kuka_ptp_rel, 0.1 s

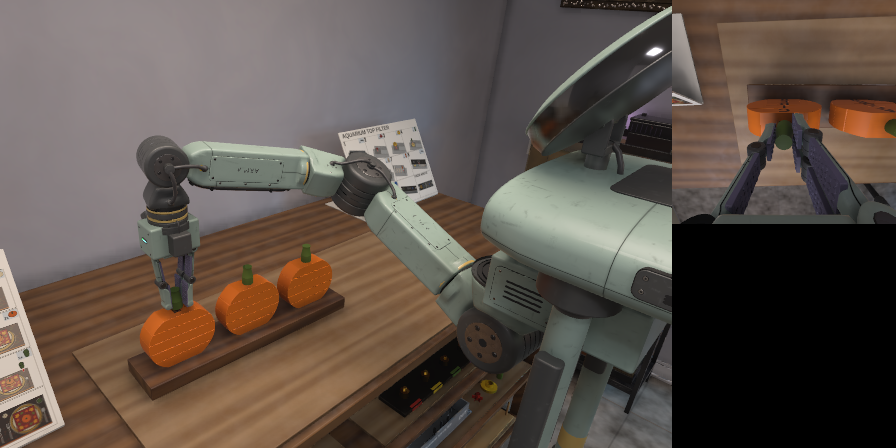R joints 4 116 -86 77 -65 100 77, 668 345 169, 0 0 -100, -3 -100 0, 20. Torso joints 589. Base. Camera -34 686 654, 63 -66 -41, -71 -71 6

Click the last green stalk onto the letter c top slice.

PTP_REL {A1 -0.10, A2 -0.20, A3 -0.17, A4 0.09, A5 -0.15, A6 -0.22, A7 0.08}
GRIP(10.6)
